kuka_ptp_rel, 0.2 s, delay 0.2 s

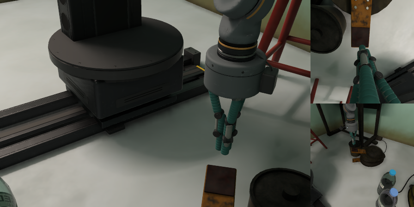R joints 25 -21 71 84 -7 30 -12, 615 -99 263, 0 0 -100, 0 -100 0, 2. Torso joints 315. Camera 1009 -527 727, -70 47 -54, 56 83 0

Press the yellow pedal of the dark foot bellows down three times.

PTP_REL {A1 -0.64, A2 0.97, A3 4.87, A4 -4.07, A5 0.25, A6 -0.93, A7 -0.09}
GRIP(0.0)
